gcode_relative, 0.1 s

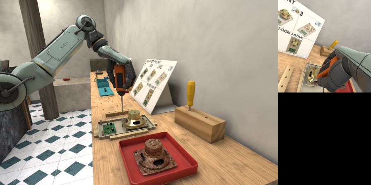R 450 314 183, 0 0 -100, 99 -11 0, 35, tips 21 28 148, 26 82 150, 5 83 151, -16 76 146. Base. Camera 514 -307 310, 1 97 -26, 100 -2 -4

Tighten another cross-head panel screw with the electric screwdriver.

G91 G1 X-0.7 Y1.3 Z-5.4 A0.0 B0.0 C-0.5 S20.1
M100 (thumb) -0.9 -1.0 0.0
M100 (index) 0.9 0.6 0.8
M100 (middle) 0.1 -0.7 -1.2
